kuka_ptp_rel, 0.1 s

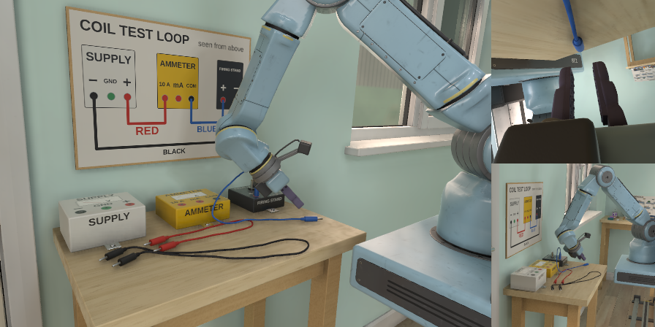R joints -46 43 -9 114 -32 77 -36, 351 181 49, -35 -61 -71, 87 -50 0, 20. Torso joints 506. Camera -141 685 264, 79 -58 -19, -59 -81 4

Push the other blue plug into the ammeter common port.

PTP_REL {A1 0.09, A2 0.13, A3 -0.01, A4 0.72, A5 0.25, A6 -1.06, A7 0.49}
